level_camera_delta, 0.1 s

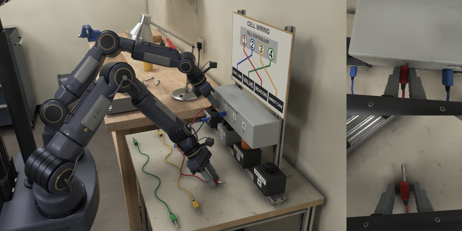R 110 783 1015, 53 82 -22, -39 0 -92, 31. L 143 606 1300, 50 86 6, 25 -8 -96, 14. Base. Camera 801, -2 45 89, 100 5 0

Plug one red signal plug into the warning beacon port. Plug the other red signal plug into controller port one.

R499501500500500500469 L500499499500500500486 B500500500
